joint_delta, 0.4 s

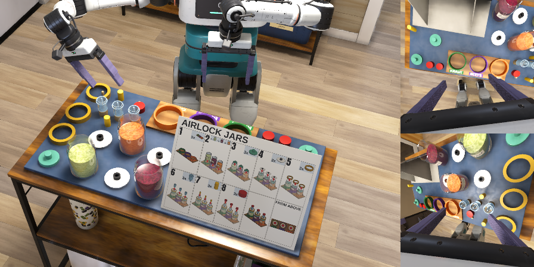R joints 59 76 -36 91 -67 104 -135, 419 -386 194, 5 50 -86, -42 -77 -47, 128. L joints 112 11 -84 81 110 -103 73, 441 11 256, 0 0 -100, 0 -100 0, 128. Torso joints 377. Base. Camera 1689 -67 1318, -69 0 -73, -4 100 4

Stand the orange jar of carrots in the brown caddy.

R671356295434424499525500 L499500500501500501500500 B500500500
